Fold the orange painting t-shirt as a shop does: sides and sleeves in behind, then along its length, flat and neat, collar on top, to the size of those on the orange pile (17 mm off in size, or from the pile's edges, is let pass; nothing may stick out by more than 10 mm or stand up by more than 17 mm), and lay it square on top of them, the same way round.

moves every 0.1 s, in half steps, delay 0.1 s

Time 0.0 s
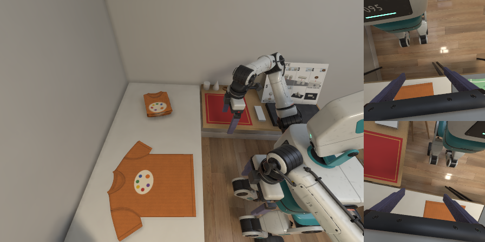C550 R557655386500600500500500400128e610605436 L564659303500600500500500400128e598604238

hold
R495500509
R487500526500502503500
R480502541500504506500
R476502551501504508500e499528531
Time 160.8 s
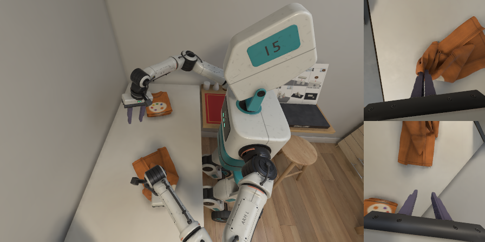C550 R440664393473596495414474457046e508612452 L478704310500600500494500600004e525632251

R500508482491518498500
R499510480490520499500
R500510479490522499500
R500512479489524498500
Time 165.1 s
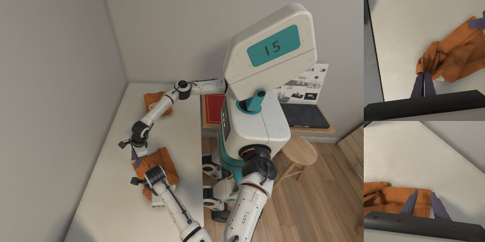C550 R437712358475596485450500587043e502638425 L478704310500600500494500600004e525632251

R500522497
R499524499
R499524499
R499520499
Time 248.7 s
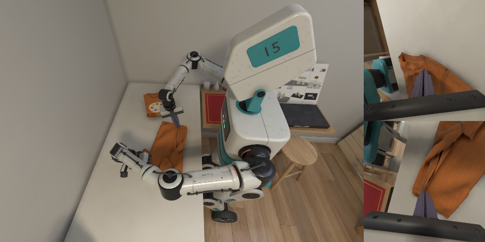C550 R496709422524597500404524486003e519629484 L470717348557582500418557504002e491644306

R496508499502500504500
R493512499501500508500
R493516499501500511500
R493520499501500514500
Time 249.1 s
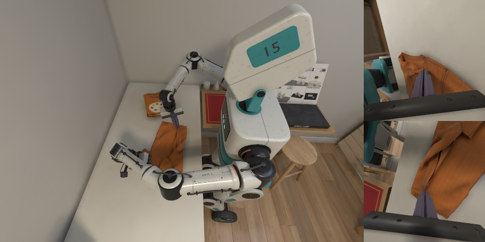C550 R495711421520598500403520486003e519629484 L470717348557582500418557504002e491644306

R493522499501500514500
R493524499501500514500
R494524498500500516500
R496522499498502514500
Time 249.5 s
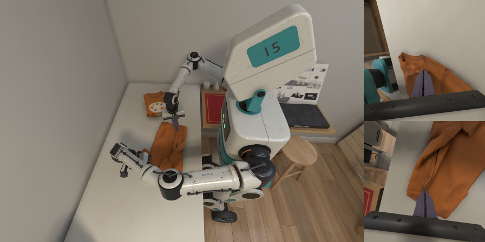C550 R493716421509600501401509486003e520631486 L470717348557582500418557504002e491644306

R497518500498502511500e508502509
R500514500498500509500e504500504
R500510500500500506510
R497508500500500503506
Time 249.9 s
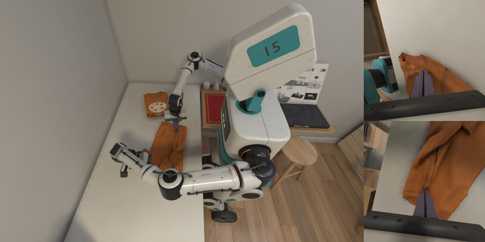C550 R493720421502600500401502486003e521631487 L470716348557582500418557504002e491644306

R494506500499500501512
R492504501500500500500
R492504501500500500515
R492504501
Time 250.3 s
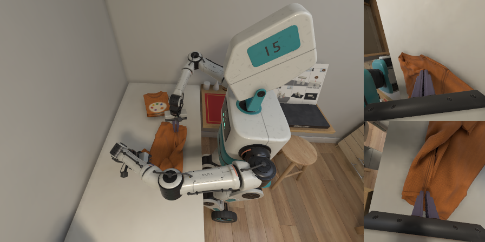C550 R492720421500600500401500486008e521631487 L470717348557582500418557504002e491644306

R493504499500500500512
R492504501
R492504501501500499506
R492504501
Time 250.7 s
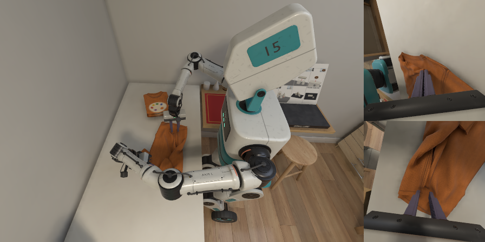C550 R490720421500600499401500486030e521631486 L470717348557582500418557504002e491644306

R493504499500500500506
R493504499
R493504499
hold
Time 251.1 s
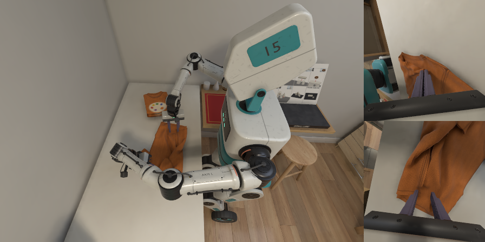C550 R489720420500600500401500486042e520631485 L470716348557582500418557504002e491644306

hold
hold
R500498500
R500492500500500503495
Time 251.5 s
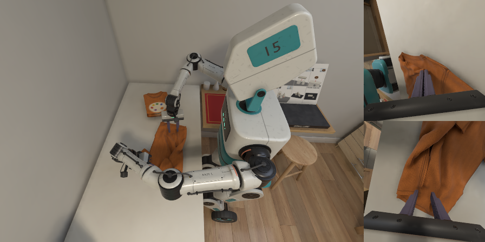C550 R488720420500600500401500486042e520631485 L470717348557582500418557504002e491644306

R501486501500502503500
R501482501500504503490
R507486501499506504490
R514490499500506506495
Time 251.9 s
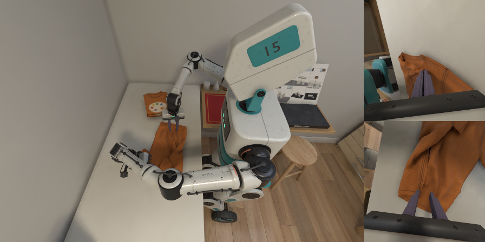C550 R489717420498600500401498488032e521630486 L470717348557582500418557504002e491644306

R517494499499508507500
R517498502499510507500
R511504502
R504508501
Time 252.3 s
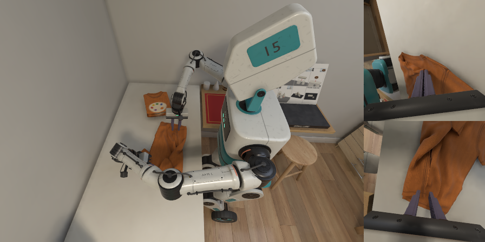C550 R492716421493600499400493495029e523630489 L470716348557582500418557504002e491644306

R500514500
R500514500
R500508500
hold
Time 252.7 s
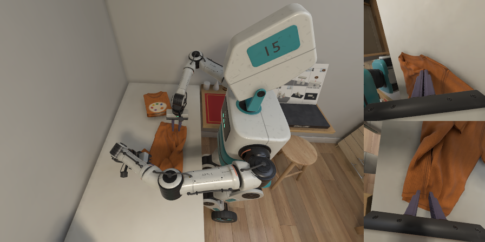C550 R492719421493600500400493495029e523631489 L470717348557582500418557504002e491644306

hold
R503502500500500500495
R506502500500500500490
R507500501
R506500500500500500485
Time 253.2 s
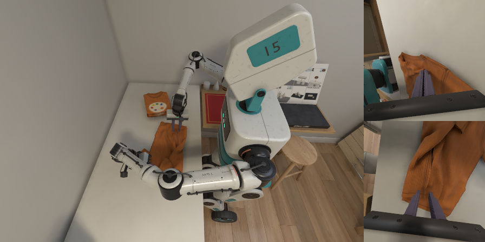C550 R493719421493600500400493495029e523631489 L470717348557582500418557504002e491644306

R504500501
R504500501500500500496
R506500500
R506500500500500500497
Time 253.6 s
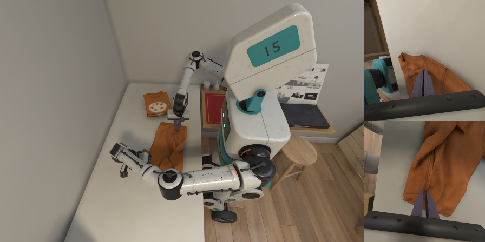C550 R494719421493600499400493495009e523631489 L470717348557582500418557504002e491644306

R504500501
R504500501500500500505
hold
hold
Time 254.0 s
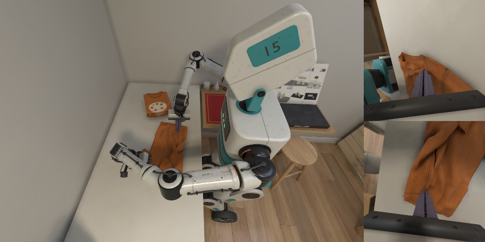C550 R495719421493600499400493495003e524631490 L470717348557582500418557504002e491644306

R500500500500500500495
hold
hold
hold
hold
